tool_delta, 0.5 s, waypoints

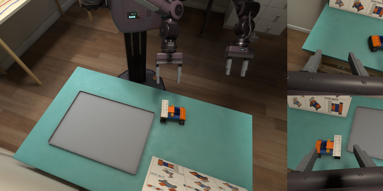R 110 587 428, 1 71 -71, -100 0 -2, 80. L 437 606 486, -9 64 -76, -99 -1 12, 60. Base. Camera 807, 0 86 51, 100 0 0

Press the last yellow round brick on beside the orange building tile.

done
